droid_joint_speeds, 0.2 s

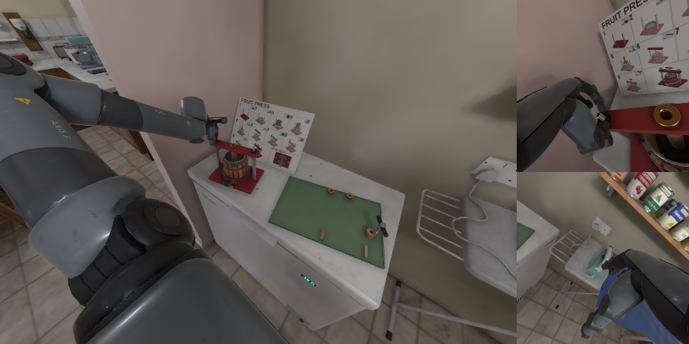R joints 6 76 32 124 79 -97 28, 466 -414 365, 0 0 -100, 100 0 0, 96, tips 17 -13 122, 29 106 123, 6 107 125, -18 107 121. L joints 38 125 -71 115 56 -35 87, 460 622 180, 7 4 -100, -67 -74 -8, 8, tips 18 -28 108, 25 -61 108, 6 -45 64, -14 -43 57. Torso joints 682. Base. Head 42 43. Camera 111 54 592, 54 48 -69, 67 -75 0

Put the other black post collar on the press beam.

[0.00, 0.00, 0.00, 0.00, 0.00, 0.00, 0.00, 0.00, 0.000, 0.000, 0.000, 0.000, 0.000, 0.000, 0.000, 0.000, 0.000, 0.000, 0.000, 0.000, 0.00, 0.00, 0.00, 0.00, 0.00, 0.00, 0.00, 1.00, 0.000, 0.000, 0.000, 0.000, -0.005, 0.004, 0.000, 0.000, 0.000, 0.000, 0.000, 0.000, 0.000, 0.000, 0.000, 0.00, 0.00, 0.00]
